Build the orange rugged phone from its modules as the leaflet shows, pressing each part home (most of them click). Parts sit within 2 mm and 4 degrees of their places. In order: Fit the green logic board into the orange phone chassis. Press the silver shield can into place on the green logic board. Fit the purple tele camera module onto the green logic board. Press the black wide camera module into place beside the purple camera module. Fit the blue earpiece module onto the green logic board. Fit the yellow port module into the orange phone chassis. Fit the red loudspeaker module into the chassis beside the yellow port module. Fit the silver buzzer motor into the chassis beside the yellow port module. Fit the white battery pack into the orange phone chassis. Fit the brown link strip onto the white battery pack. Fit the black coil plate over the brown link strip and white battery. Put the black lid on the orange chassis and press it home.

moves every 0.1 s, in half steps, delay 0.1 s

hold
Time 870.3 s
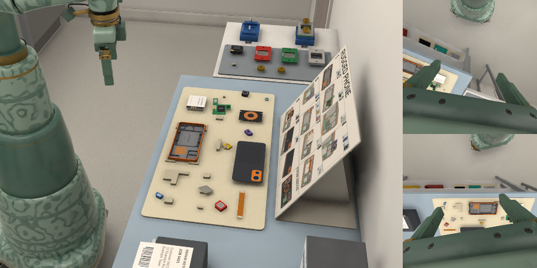C538 R441666517499600501494499600110e371618525 L436666605500600500493500600110e373615642

Le507500510
Le515498525
Le519496531
hold
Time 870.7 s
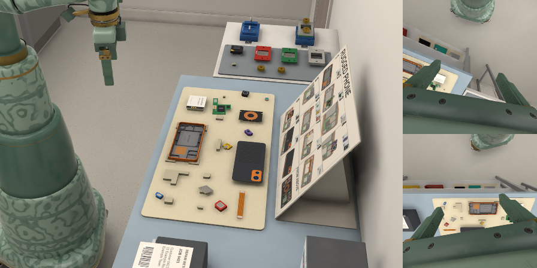C538 R441667517499600501494499600110e371618525 L436666605501600500493500600110e375615644

hold
hold
hold
B501499499
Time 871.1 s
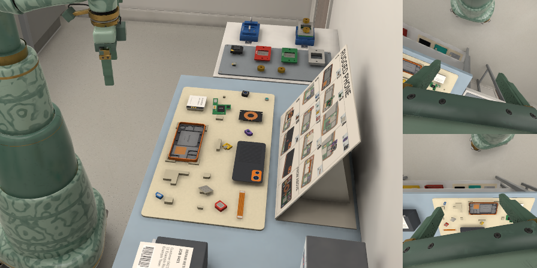C538 R441667517499600501494499600110e371618525 L436666605501600500493500600110e376614647

B505496496
B510493493
B514490490
L503500497 B517487487
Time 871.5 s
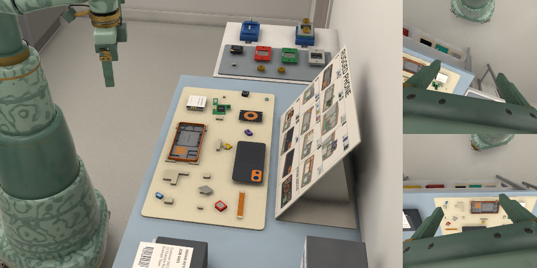C538 R443666514500600500495500600110e372618524 L439666602501600500494500600110e379614645

B520484485
B524481483
B526479480
B528478479
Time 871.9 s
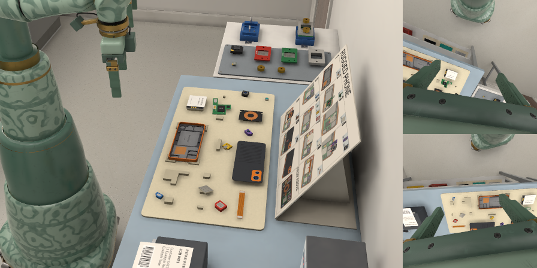C538 R449666502500600500500500600110e378618516 L449666591501600500499500600110e390614637

R501500498 B529477478
B530477478
B529477478
B528478479
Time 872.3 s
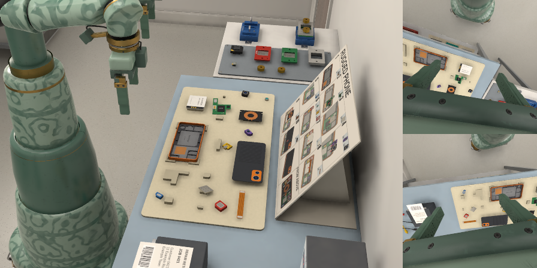C538 R457667486500600501507499600110e387618505 L463666574500600500506500600110e407614625

B527479480
B525480481
B523482483
B520485485
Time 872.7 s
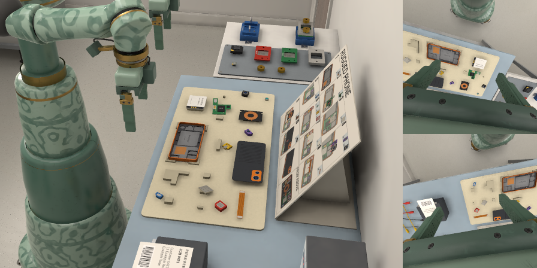C538 R462667471499600501513499599110e394618494 L474666559500600500512500599110e421614612

B516488488
B511491491
B507494495
hold
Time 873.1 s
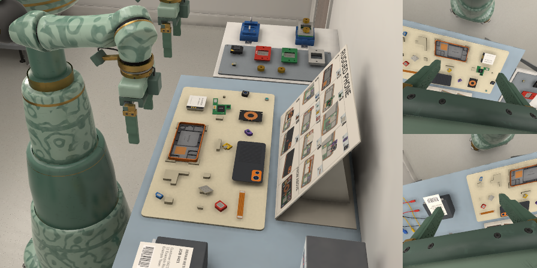C538 R465667462499600501517499599110e397618487 L479666550500600500515500599110e429614604

hold
hold
hold
hold
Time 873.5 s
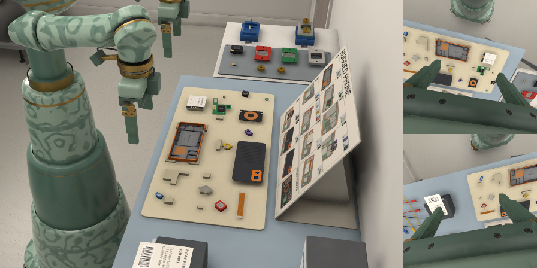C538 R465666462500600501517499599110e398618487 L479666550501600500516500599110e430614604

hold
Le511498509
Le533492528
Le550484539
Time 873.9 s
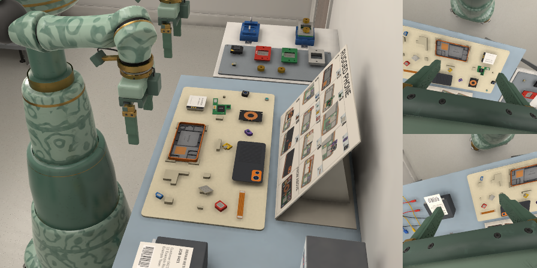C538 R465667462500600501517499599110e398618487 L479666549501600500516500599110e431614604

Le559478540
Le561472539
Le562468533
Le560462528
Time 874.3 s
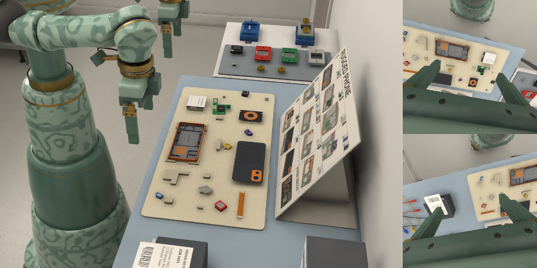C538 R465666462500600501517499599110e398618487 L479666550501600500516500599110e443610613

Le556462521
L499498502
Le514490504
hold
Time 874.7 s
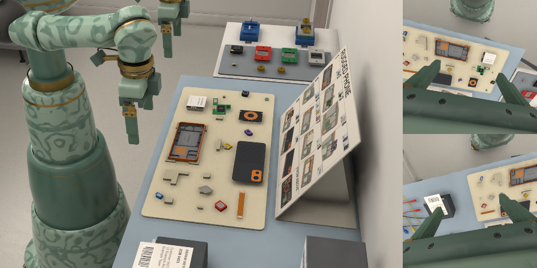C538 R465667462500600501517499599110e398618487 L479666550501600500516500599110e453603617

hold
hold
Re498500490
Re487496461
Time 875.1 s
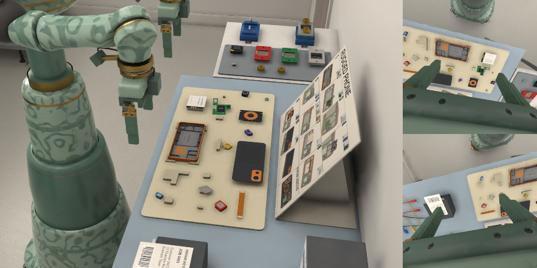C538 R465666462500600501517499599110e398618487 L479666550501600500516500599110e454602618

Re481492432
Re480484418
Re484478416
Re489470414 L500500500
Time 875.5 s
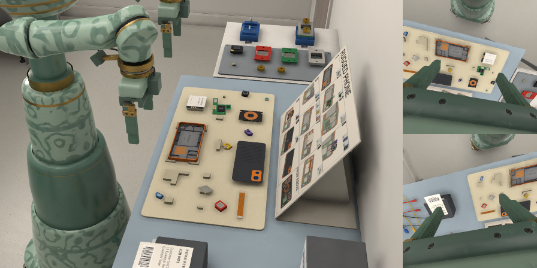C538 R465666462500600500517500599110e394616474 L479666550501600500516500599110e454603618

Re495466414
Re503460418
Re506456424
Re507464446
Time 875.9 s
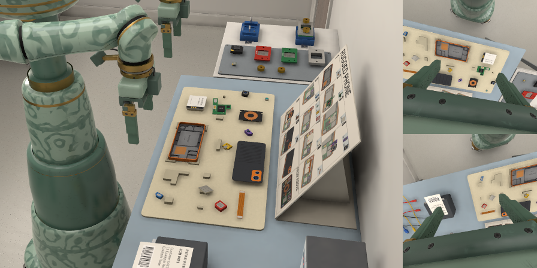C538 R465667463499600500516500599110e393609456 L479666550501600500516500599110e454603618

R498500499
hold
hold
hold
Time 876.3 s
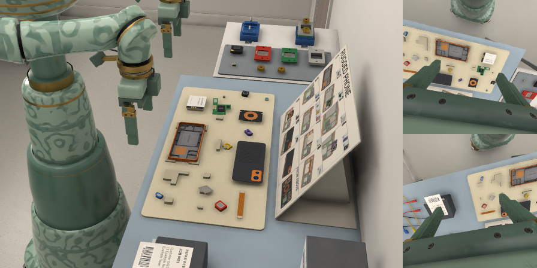C538 R465667462500600501517499599110e394604449 L479666550501600500516500599110e454603618

hold
R500506500e502500490 L500508500e496510498
R500520500e506508483 L500520500e495526497
R500536500e507520481 L497536501e493542497
